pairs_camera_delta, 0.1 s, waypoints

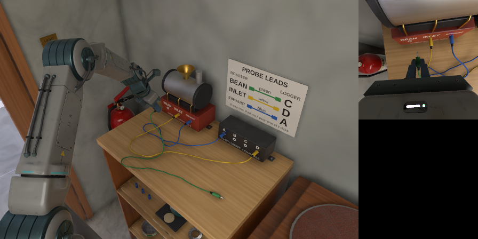R -94 -47 1165, 36 52 78, 68 42 -60, 11. Base. Camera 1629, -5 -78 -63

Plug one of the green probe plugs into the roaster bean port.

position x=-2 y=+0 z=+26 rotation rx=+0.3 ry=+1.5 rz=+1.3 grip=-10 | base forward=+0 left=+0 turn_left=-0.1
